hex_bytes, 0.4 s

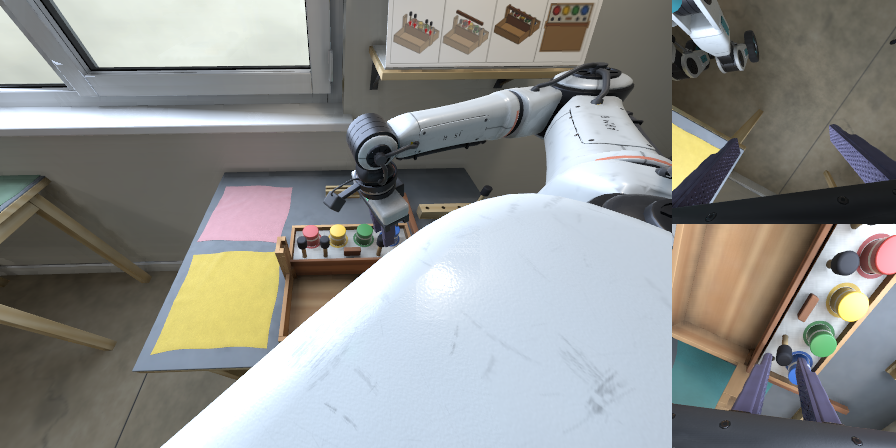R 113 420 321, 24 97 10, -38 0 93, 35. L -457 292 -124, 0 100 0, -74 0 -67, 128. Base. Head -42 50. Camera 553, 0 77 64, 100 0 0

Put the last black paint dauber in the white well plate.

7B9807707800800800BAC800800800800800800000800800800800800
